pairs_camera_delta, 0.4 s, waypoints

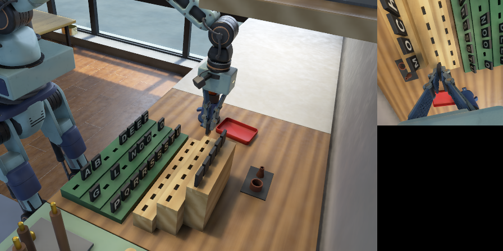R 65 -10 945, -8 81 58, -90 -31 30, 8. Base. Camera 714, 7 -81 -58

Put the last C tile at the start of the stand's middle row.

position x=-3 y=+30 z=+22 rotation rx=+0.0 ry=-0.4 rz=-0.4 grip=-8 | base forward=-1 left=+1 turn_left=+0.0
